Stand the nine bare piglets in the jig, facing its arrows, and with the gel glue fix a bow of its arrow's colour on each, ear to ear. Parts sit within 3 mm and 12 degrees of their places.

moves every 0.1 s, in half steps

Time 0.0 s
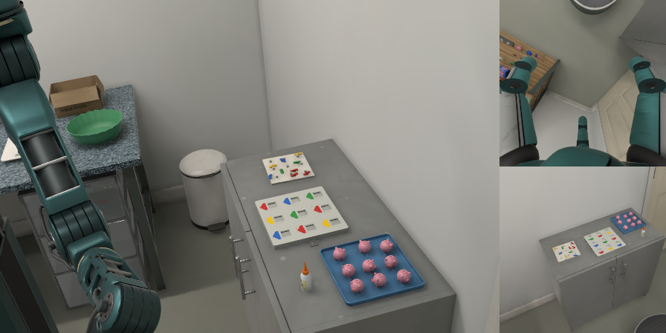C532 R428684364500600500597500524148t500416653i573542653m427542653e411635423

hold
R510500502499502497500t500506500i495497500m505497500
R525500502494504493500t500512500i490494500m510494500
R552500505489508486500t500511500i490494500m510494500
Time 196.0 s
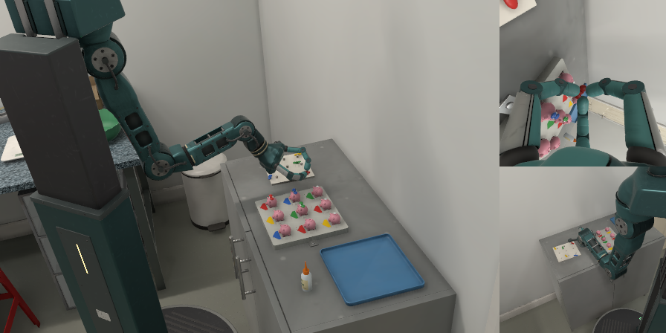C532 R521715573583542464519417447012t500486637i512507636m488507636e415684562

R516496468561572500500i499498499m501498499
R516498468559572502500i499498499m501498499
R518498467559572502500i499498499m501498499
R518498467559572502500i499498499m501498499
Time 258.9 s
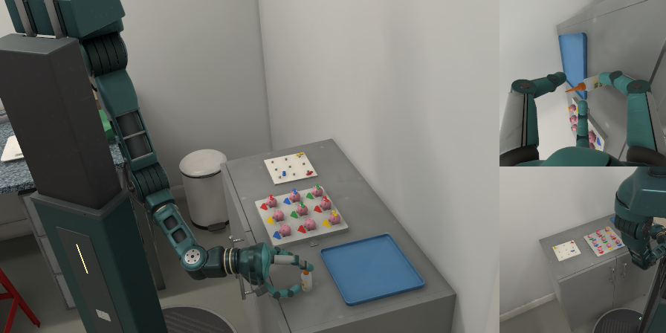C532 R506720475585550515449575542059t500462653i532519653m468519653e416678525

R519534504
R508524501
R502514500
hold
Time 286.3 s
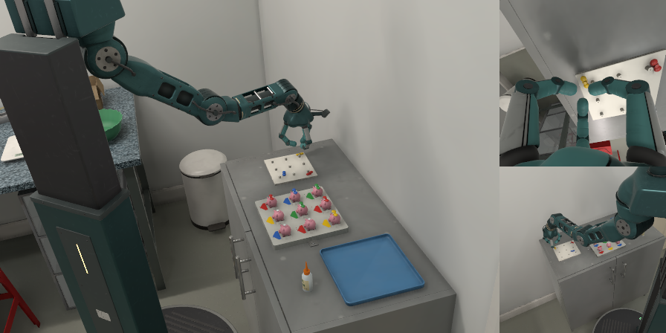C532 R519726633500600499445499417021t500481636i516509636m484510637e453658586

R496538501
R498532500502496500500
R500524500
R500520500500500500500
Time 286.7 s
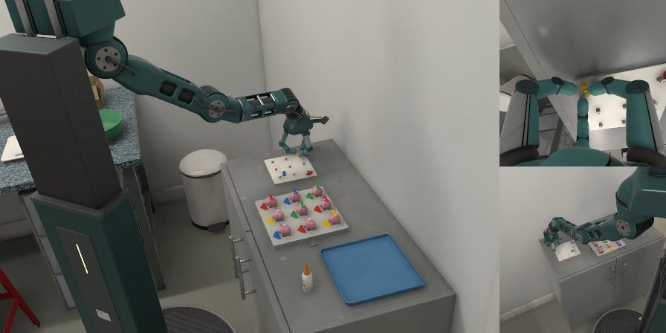C532 R519732633500600500448500414021t500481636i516509636m484510637e454656587

R500516500t500501500i499499500m502499500
R500510500t500505500i496498500m505497500
hold
Rt500504500i496498500m504498500
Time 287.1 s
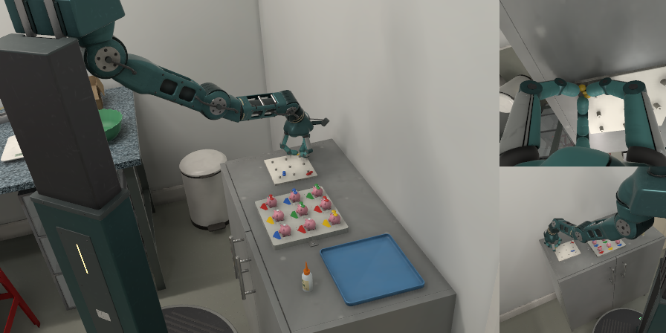C532 R519734633500600500448500414013t500486636i513508636m488507636e456654588

Rt500504500i496498500m504498500
Rt500499500i499500500m501500500
Rt500501499i497498498m503499498
hold
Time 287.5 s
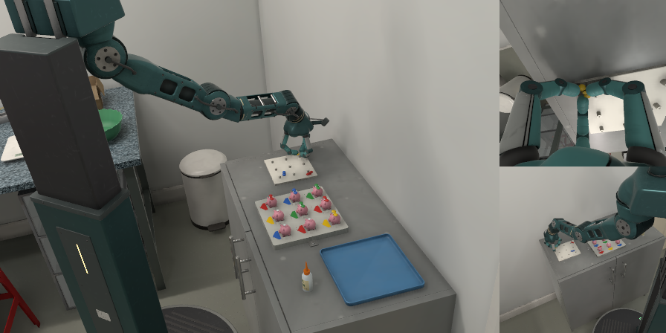C532 R519734633500600500448500414012t500486636i513507637m488507637e456654588

Rt500501499
hold
hold
R498494500
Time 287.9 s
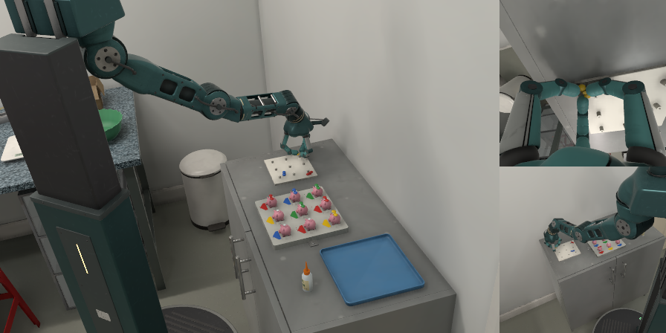C532 R519734633500600500448500414012t500486636i513507637m488507636e456654588

R500484500498498500500
R503478504490484499500
R505476507481472496500
R503482506488476487500
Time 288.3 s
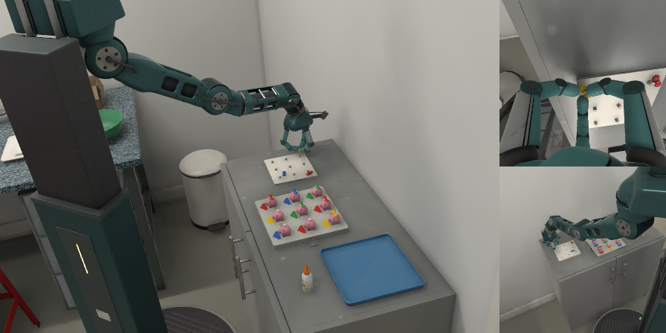C532 R520729634503600492460494409012t500486636i513507637m489507636e457651590

R498488500499486480500
R493492495507490475500
R494490497508492473500
R494490497506490471500
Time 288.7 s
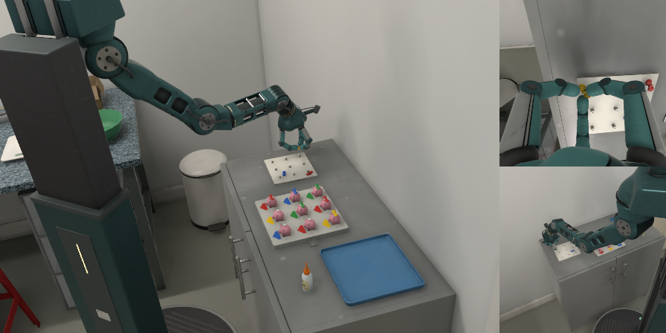C532 R519727633522598497466505406012t500486636i513507637m489507636e446664585

R494478499499474460500
R492466499487458445500
R489454495474448439500
R490450487463446438500
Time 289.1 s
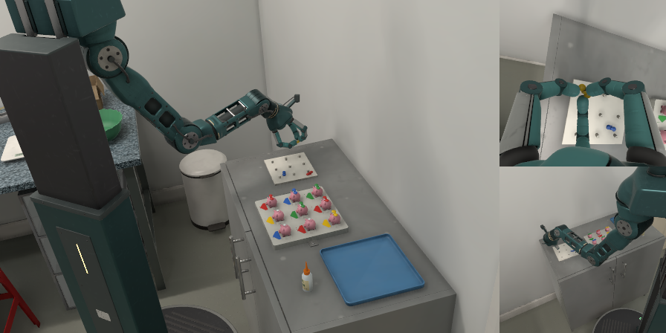C532 R519719632558581499499499400012t500486636i513507637m489507636e432675579

R488458471456446441500
R486472455448446442500
R484486444442448447500
R483496436439450454500
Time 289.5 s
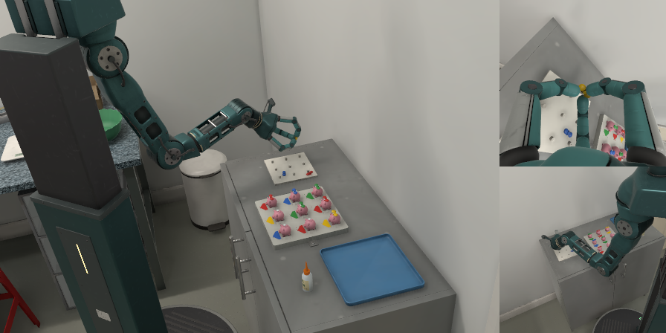C532 R516713622586552502528457414012t500486636i513507637m489507636e419681570

R483502432434450458500
R483502432432450461500
R482502430430448463500
R484502427429448467500
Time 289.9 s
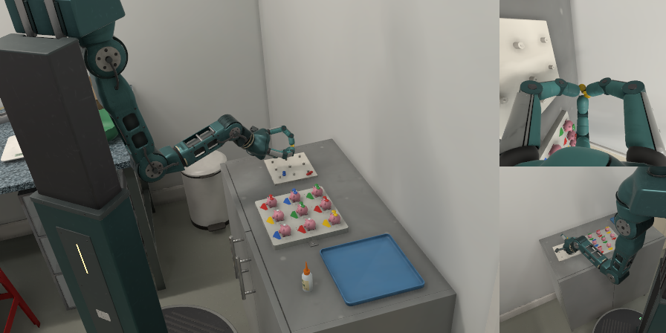C532 R513712608594530516534415460012t500486636i513507637m489507636e408685561

R484502425427450469500
R482500424426450474500
R481500422427450480500
R484498424425450484500
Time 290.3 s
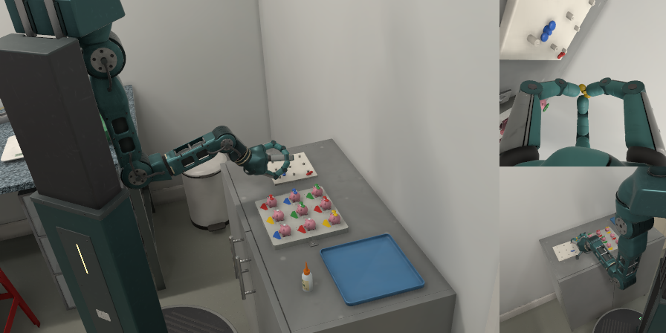C532 R509712592589528536521405520012t500486636i513507637m489507636e399686556

R484498424426450488500
R484498424424450492500
R484496424425450496500
R484496425423448500500
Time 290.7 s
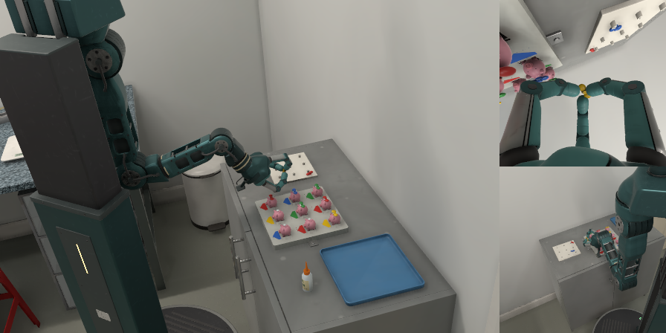C532 R505712575574547547499430572012t500486636i513507637m489507636e397686555

R486496425424448506500i497497497m501499499
R486494427425446510500
R486496429425446516500
R487498431428446522500
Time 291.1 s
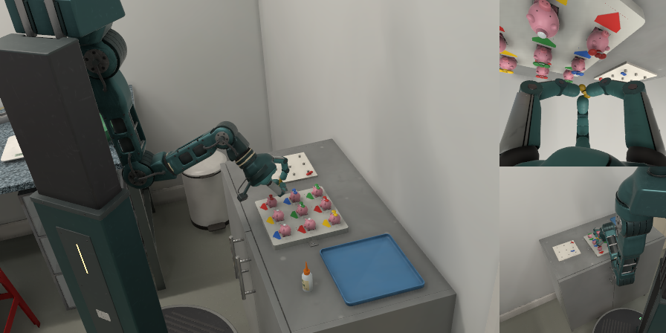C532 R501712559551577538470475592012t500486636i513507636m488507636e403686555

R487500433431444527500
R487504437434444533500
R491516449441446540500
R495526464452452545500
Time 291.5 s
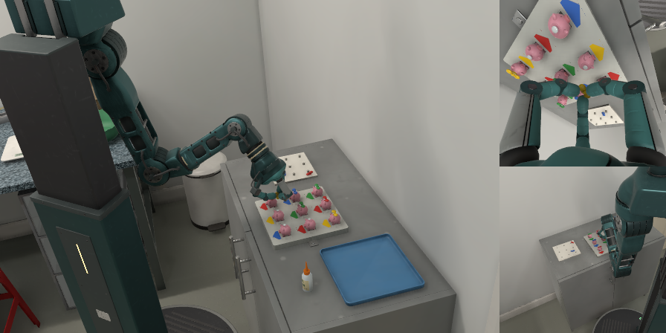C532 R498715547517598512437502578012t500486636i513507636m488507636e414684555

R499524480467464537500
R499518494479476525500
R498510500490488514500
hold
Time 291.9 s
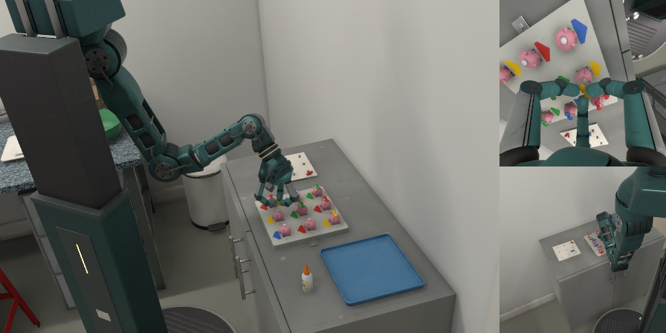C532 R497719545499600500426500567012t500486636i513507636m488507636e421682556

hold
R500500500
R502502500
R501508496497506505500
